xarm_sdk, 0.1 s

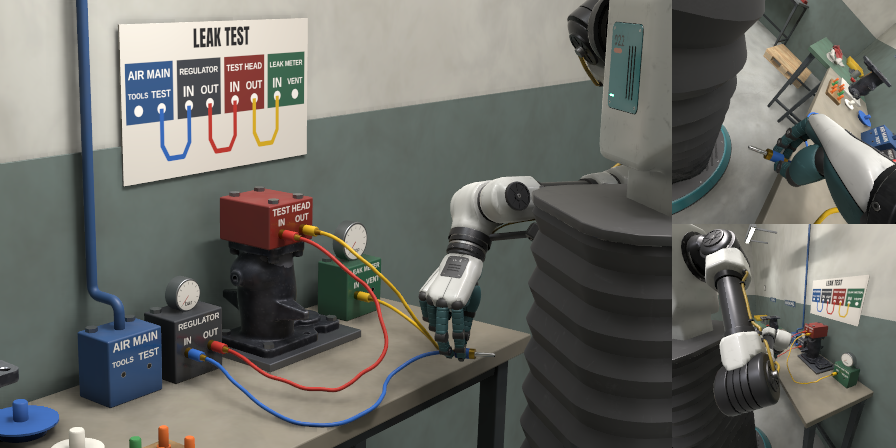R 201 -213 864, -3 1 -100, 66 75 -1, 7, tips 13 35 124, 25 56 126, 6 57 125, -10 43 56, -22 42 51. Base. Camera 667 1289 1411, -18 -96 -22, -98 18 1
arm.set_servo_cartesian([201.2, -213.4, 864.3, -179.4, -1.4, 138.8])
arm.set_gripper_position(62)
arm.move_thumb(13.3, 34.6, 124.3)
arm.move_index(25.1, 56.4, 126.2)
arm.move_middle(5.7, 56.8, 125.4)
arm.move_ring(-9.9, 43.4, 55.7)
arm.move_little(-21.7, 41.9, 50.8)
base.move(0.0, 0.0, 0.0)

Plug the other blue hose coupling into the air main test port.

arm.set_servo_cartesian([203.0, -212.6, 864.0, -179.3, -1.3, 138.8])
arm.set_gripper_position(0)
arm.move_thumb(21.8, 83.5, 94.4)
arm.move_index(17.6, 30.1, 112.8)
arm.move_middle(4.7, 32.6, 110.9)
arm.move_ring(-10.0, 42.8, 55.9)
arm.move_little(-21.3, 41.9, 50.8)
base.move(40.9, 35.9, 0.0)
